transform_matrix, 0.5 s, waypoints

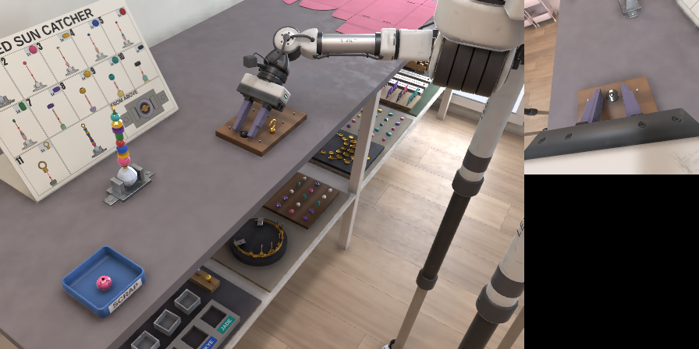R 619 -210 32, 33 67 -67, 89 -45 -1, 33. Camera 448 711 696, 10 -75 -65, -99 -16 3
matrix: 0.304 0.893 0.332 0.619 0.594 -0.450 0.667 -0.210 0.745 -0.005 -0.667 0.032; gripper: 0.033

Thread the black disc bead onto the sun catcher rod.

matrix: 0.304 0.893 0.331 0.619 0.594 -0.450 0.667 -0.210 0.744 -0.006 -0.668 0.036; gripper: 0.000
